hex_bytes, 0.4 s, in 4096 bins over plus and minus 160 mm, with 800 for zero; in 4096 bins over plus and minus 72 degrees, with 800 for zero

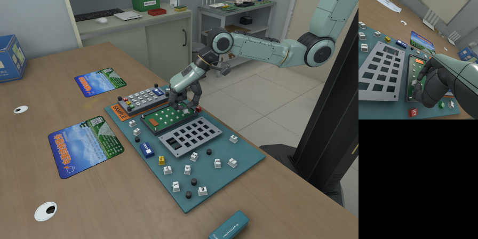R 8 470 656, 1 100 0, -98 1 -22, 1, tips 22 41 129, 24 69 131, 8 53 77, -13 51 68. Base. Camera 522, -2 62 78, 100 2 0

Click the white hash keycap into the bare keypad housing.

59494F8127FD80563DFFF800800800800800800800800800800800800800800800
